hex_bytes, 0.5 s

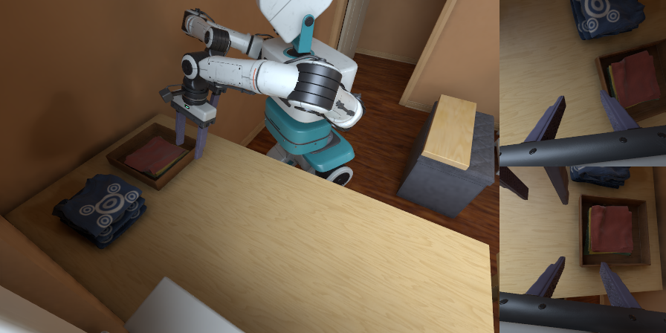R -177 517 759, -31 93 -18, -76 -13 64, 71. L -187 519 598, -24 97 -6, -77 -15 62, 71. Base. Camera 690, 0 71 70, 100 0 0

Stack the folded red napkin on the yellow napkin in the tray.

70F87B66C8C777D88C4AF6BE52561F8EA7CF8AE4A5800800800
